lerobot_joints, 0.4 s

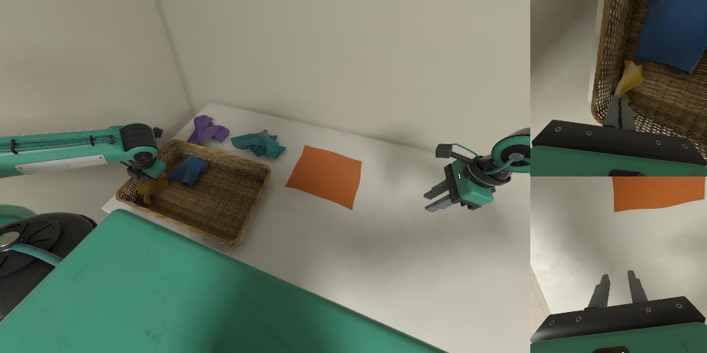R joints 85 61 -86 111 -88 83 -41, 539 -288 172, 1 14 -99, 100 1 1, 32. L joints 72 97 -91 134 57 -92 -137, 335 542 121, 0 46 -89, 5 -88 -46, 3. Torso joints 639. Base. Head 22 52. Camera 123 29 623, 57 23 -79, 38 -93 0
{"right_j1.pos": 84.7, "right_j2.pos": 60.8, "right_j3.pos": -86.4, "right_j4.pos": 111.0, "right_j5.pos": -88.0, "right_j6.pos": 83.3, "right_j7.pos": -40.6, "right_grip.pos": 29, "left_j1.pos": 72.1, "left_j2.pos": 97.3, "left_j3.pos": -91.3, "left_j4.pos": 133.8, "left_j5.pos": 56.6, "left_j6.pos": -92.4, "left_j7.pos": -136.5, "left_grip.pos": 3, "t1.pos": 639.1, "forward.pos": 0.0, "left.pos": 0.0, "turn_left.pos": 0.0, "pan.pos": 22.1, "tilt.pos": 51.9}

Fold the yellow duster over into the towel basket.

{"right_j1.pos": 84.7, "right_j2.pos": 60.8, "right_j3.pos": -86.4, "right_j4.pos": 111.0, "right_j5.pos": -88.0, "right_j6.pos": 83.3, "right_j7.pos": -40.6, "right_grip.pos": 29, "left_j1.pos": 69.9, "left_j2.pos": 92.8, "left_j3.pos": -92.4, "left_j4.pos": 136.0, "left_j5.pos": 54.9, "left_j6.pos": -94.0, "left_j7.pos": -129.6, "left_grip.pos": 4, "t1.pos": 639.1, "forward.pos": -0.3, "left.pos": 0.1, "turn_left.pos": 0.0, "pan.pos": 22.1, "tilt.pos": 51.9}
